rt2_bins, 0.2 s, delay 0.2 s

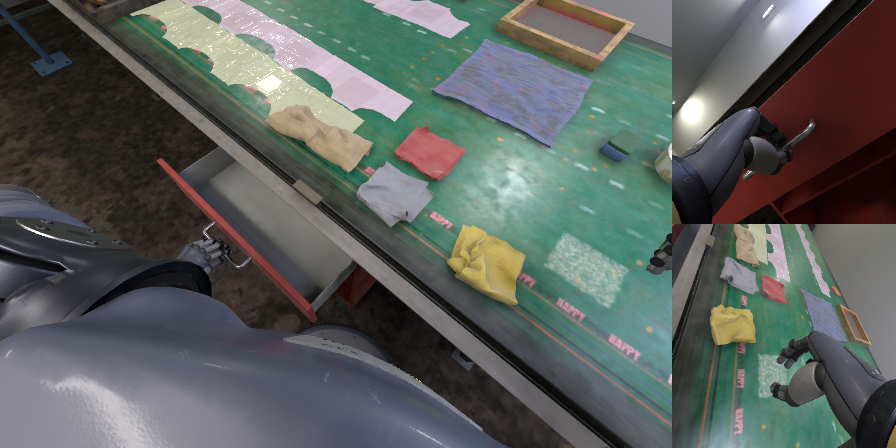R 369 -348 1002, 0 0 -100, 77 64 0, 31, tips 15 24 124, 24 69 126, 6 70 125, -10 40 66, -21 39 59. L 253 402 653, 71 -22 -67, -61 28 -74, 0, tips 15 -39 123, 17 -54 125, 4 -54 125, -13 -57 122, -29 -52 110. Base. Head 22 62. Camera 110 24 1347, 43 18 -88, 38 -93 0

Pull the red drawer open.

0 128 128 128 128 128 128 173 128 128 128 128 128 128 128 128 128 128 128 128 128 128 128 124 129 128 128 128 128 255 128 128 128 128 128 128 128 128 128 128 128 128 128 128 128 128 128 128 128 128
